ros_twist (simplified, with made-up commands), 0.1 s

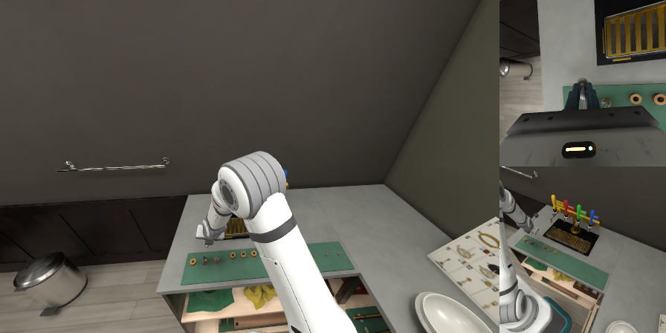R 462 415 120, 34 35 -87, 24 -93 -28, 13. Base. Camera 12 162 806, 84 11 -53, 13 -99 0

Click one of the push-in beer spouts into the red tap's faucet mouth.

twist: {linear: {x: 0.133, y: -0.127, z: 0.052}, angular: {x: 0.23, y: -0.89, z: -0.20}}
gripper: {position: 0.000}
cmd_vel: {linear: {x: 0.000, y: 0.000}, angular: {z: 0.00}}
